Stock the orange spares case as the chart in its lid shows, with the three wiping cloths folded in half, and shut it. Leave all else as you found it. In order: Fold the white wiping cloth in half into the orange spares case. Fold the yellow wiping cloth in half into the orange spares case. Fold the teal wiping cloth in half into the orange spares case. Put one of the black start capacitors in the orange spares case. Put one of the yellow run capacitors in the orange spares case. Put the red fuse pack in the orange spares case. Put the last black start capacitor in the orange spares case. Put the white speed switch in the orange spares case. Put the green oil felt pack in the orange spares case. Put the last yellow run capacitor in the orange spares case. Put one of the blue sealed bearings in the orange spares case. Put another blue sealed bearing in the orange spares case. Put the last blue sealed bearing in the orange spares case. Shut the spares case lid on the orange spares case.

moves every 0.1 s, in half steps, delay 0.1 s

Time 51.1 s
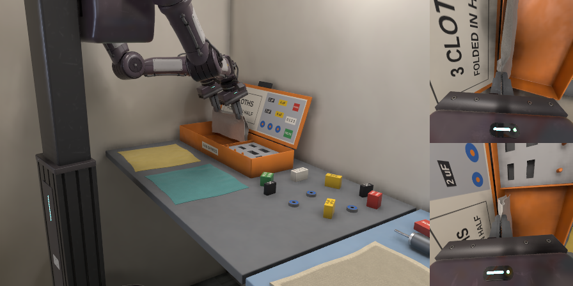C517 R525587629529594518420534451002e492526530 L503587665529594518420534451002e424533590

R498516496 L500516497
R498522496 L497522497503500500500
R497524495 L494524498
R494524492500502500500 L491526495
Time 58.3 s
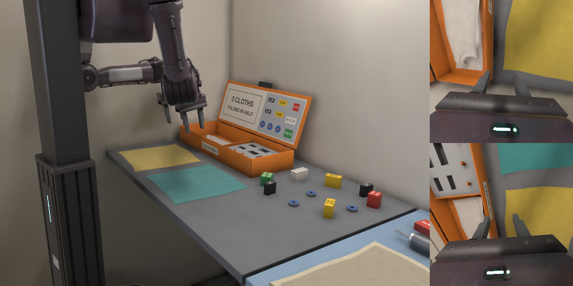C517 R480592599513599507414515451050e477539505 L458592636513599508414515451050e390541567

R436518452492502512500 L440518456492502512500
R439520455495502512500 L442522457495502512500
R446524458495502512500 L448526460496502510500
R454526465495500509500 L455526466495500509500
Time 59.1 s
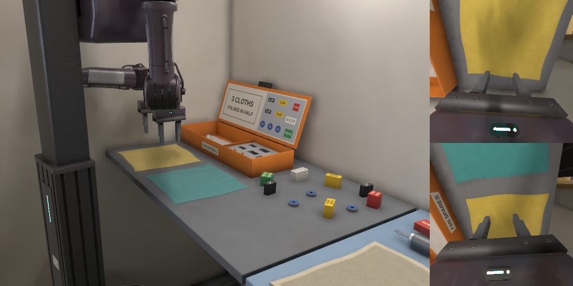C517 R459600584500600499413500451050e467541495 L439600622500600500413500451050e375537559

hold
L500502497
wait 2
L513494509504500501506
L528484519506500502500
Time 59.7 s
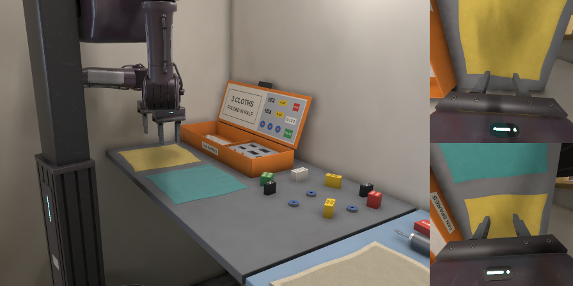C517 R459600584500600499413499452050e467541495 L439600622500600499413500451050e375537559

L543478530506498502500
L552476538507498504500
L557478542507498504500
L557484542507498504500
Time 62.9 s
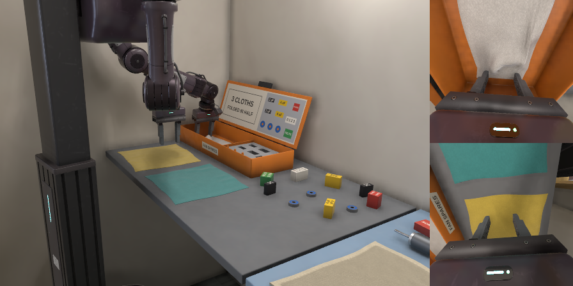C517 R459600584500600499413499452050e467541494 L487616662489598518415500448056e426528603

hold
L498502499
L498504499
L498506499
L500506500
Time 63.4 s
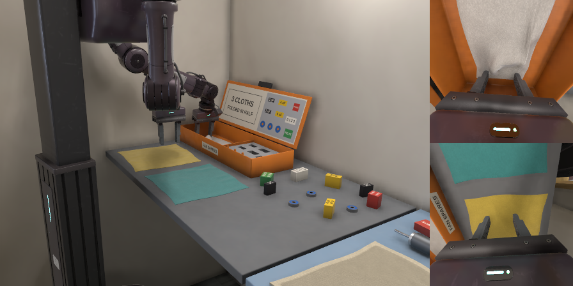C517 R459600584500600499413499452050e467541494 L487616662489598518415500448056e426528603

L500506500
L500506500
L500506500
L500506500
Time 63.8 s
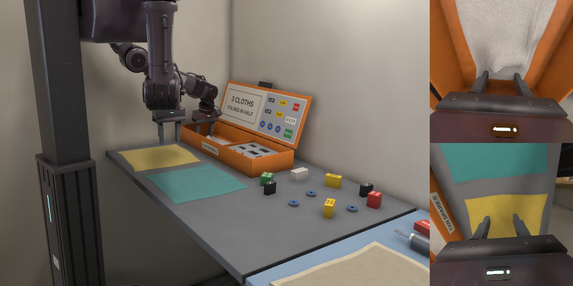C517 R459600584500600499413499452050e467541494 L487617662489598518415500448056e426528604

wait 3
L498506499
hold
hold
L500506500500500500524
L502506501
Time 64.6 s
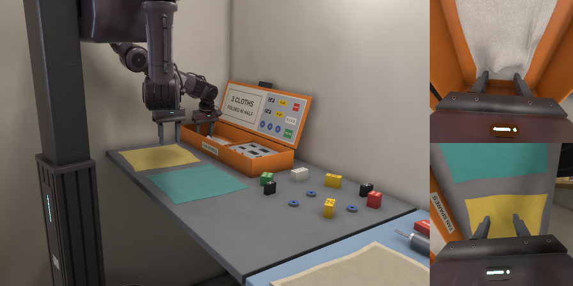C517 R459600584500600499413499452050e467541494 L487617662489598518415500448056e427527604

L504506501
L504506501
L504506501
L502506501
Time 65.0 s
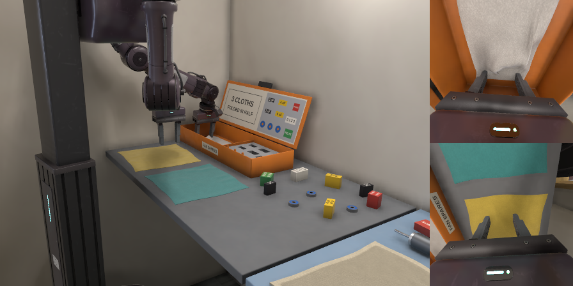C517 R459600584500600499413499452050e467541494 L488617663490598518415500448069e428526604

L502506501
L502506501
L502506501
hold
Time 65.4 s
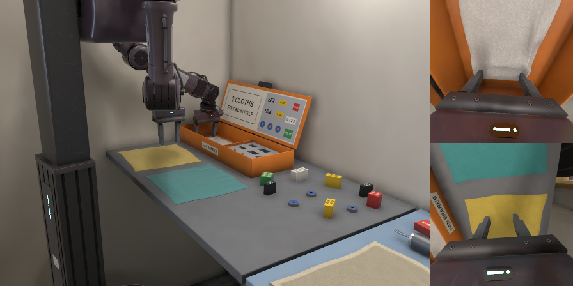C517 R459600584500600499413499452050e467541494 L488617663490598518415500448080e429526605

hold
hold
L498496499
L500486497
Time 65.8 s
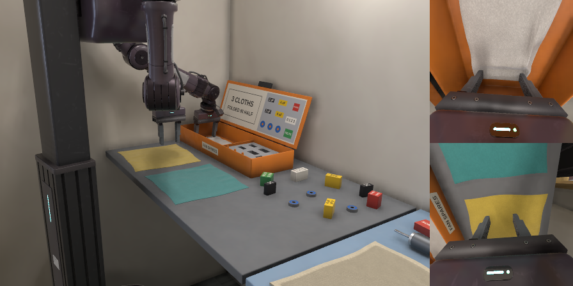C517 R459600584500600499413499452050e467541494 L489617663490598517415500448080e429525605

L501478498502500501500
L501478498
L500488497
hold
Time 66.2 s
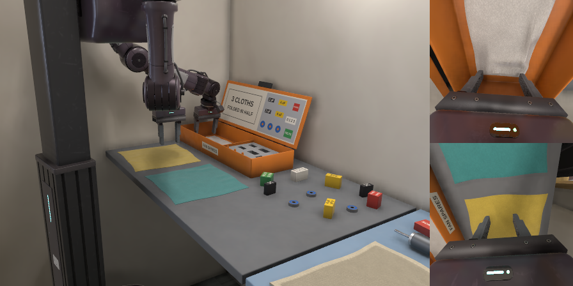C517 R459600584500600499413499452050e467541494 L489613663489598518415500448080e427527604

hold
hold
hold
L501482496500500500492
L498460493
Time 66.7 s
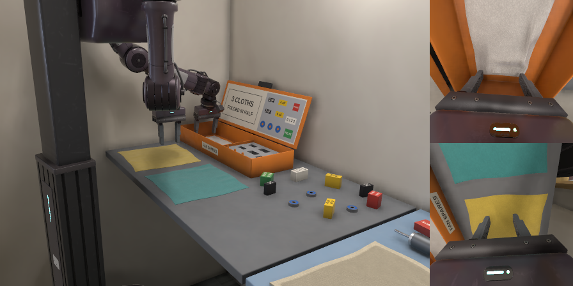C517 R459600584500600499413499452050e467541494 L489612663489598518415500448080e427527604

L492442488
L486432483
L477440472498500499500
L466458465496500499492
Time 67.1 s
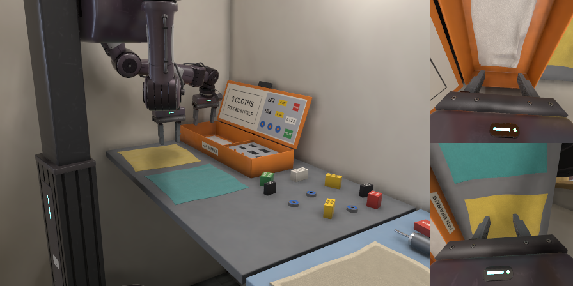C517 R459600584500600499413499452050e467541494 L487598660490598518415501448072e419532602

L453476456494502498500
L441486449493502496492
L435496446490502496500
L438502449493502496492
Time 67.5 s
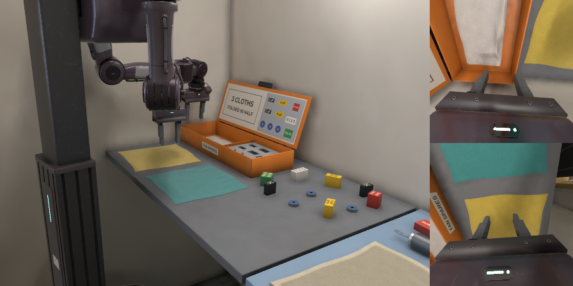C517 R459600584500600499413499452050e467541494 L476593650493599513414500449056e406538596

L440506450494502498500
L440508450493502496500
L441510452493500496500
L441512452494500498500
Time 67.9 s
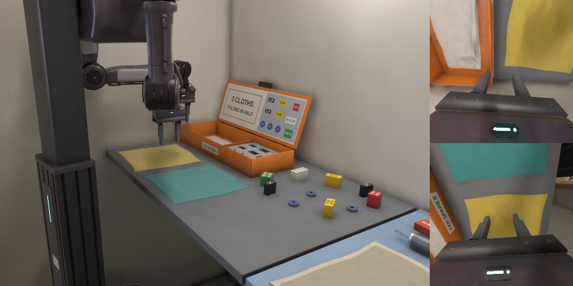C517 R459600584500600499413499452050e467541494 L462594640496600508413501450048e392541585

L441514452494502498500
L440518453494502498500
L442522454496500499500
L445526457496500499500
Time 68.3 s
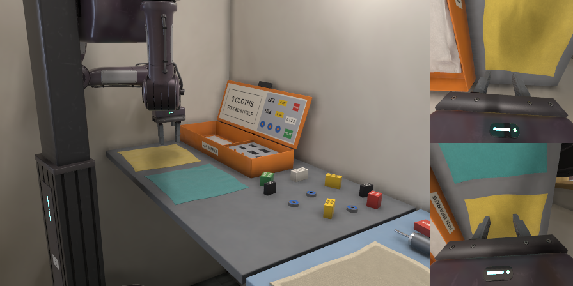C517 R459600584500600499413499452050e467541494 L449597629498600503413500451048e381540573

L451528462496500499500
L457528467496500499500
L466524475
L478516483
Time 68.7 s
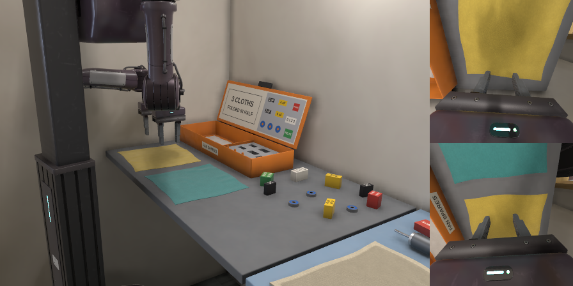C517 R459600584500600499413499452050e467541495 L438603622500600500413500451048e376538560

L488508492
L497504497
hold
L500502497
R498504499500500500497 L500504497
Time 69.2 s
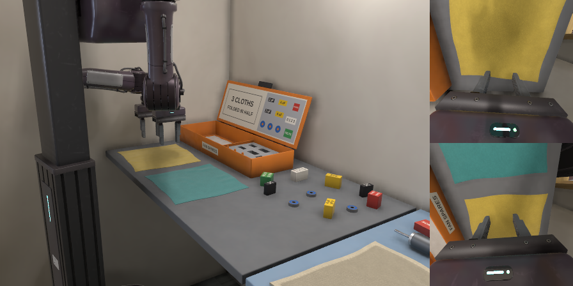C517 R459600584500600499413499452050e467541495 L436604620499600500413499451048e375537557

R497516497 L498512499500502500500
R493530496 L498524499
R490546494501502498500 L498536499501502498500
R488556495 L498544499
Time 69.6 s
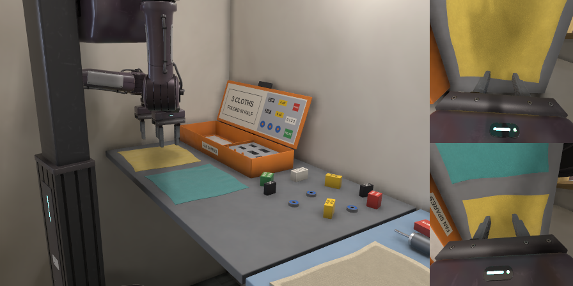C517 R458604584500600499412499452047e466541495 L436607620499600500412499452048e376537556

R490554494 L498542499500502500500
R490546494502502501500 L498536499
R491536495 L498528499
R494524498 L498520499501502498500
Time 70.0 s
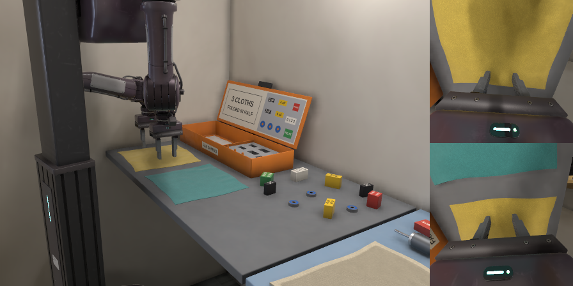C517 R456615583500600500412500453047e466541496 L436615620500600500412500453048e380537555

R496512499501500498500 L500510500
hold
L500502497
hold
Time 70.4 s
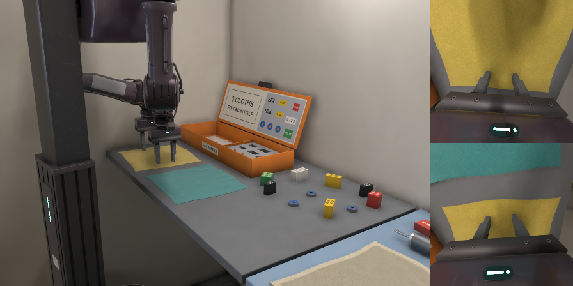C517 R455618583501600500412500453047e466541496 L436618620500600500411500454048e381537554

hold
R501504498 L500504500
R501508498 L500506500
R498508499 L498508499
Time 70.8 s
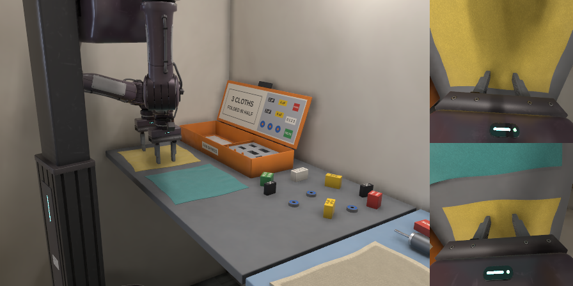C517 R455618583500600500412500453047e466541496 L435618620500600500411500454048e381537554

R498508499 L500508497
L501508498
R498506499 L501508498500500500497
L501508498500500500509
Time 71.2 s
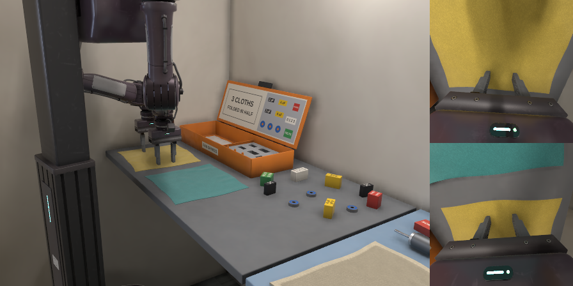C517 R455619583500600500412500453047e466541496 L435619620500600500411500454048e381537554

R498508499 L501508498500500500490
hold
hold
R498506499
hold
